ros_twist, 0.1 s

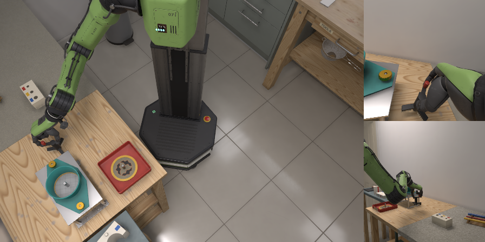R 479 -418 113, 25 2 -97, 36 -93 8, 26, tips 15 18 124, 16 74 126, 7 44 64, -10 42 57. Base. Camera 807 160 1166, -43 -7 -90, -16 99 -1

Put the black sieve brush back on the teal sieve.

twist: {linear: {x: -0.007, y: 0.001, z: 0.230}, angular: {x: -0.01, y: 0.00, z: -0.41}}
gripper: {position: 0.011}
thumb: {thumb_x: 0.000, thumb_y: 0.000, thumb_z: 0.000}
index: {index_x: 0.000, index_y: 0.000, index_z: 0.000}
middle: {middle_x: 0.000, middle_y: 0.000, middle_z: 0.000}
ring: {ring_x: 0.000, ring_y: 0.000, ring_z: 0.000}
cmd_vel: {linear: {x: 0.000, y: 0.000}, angular: {z: 0.00}}
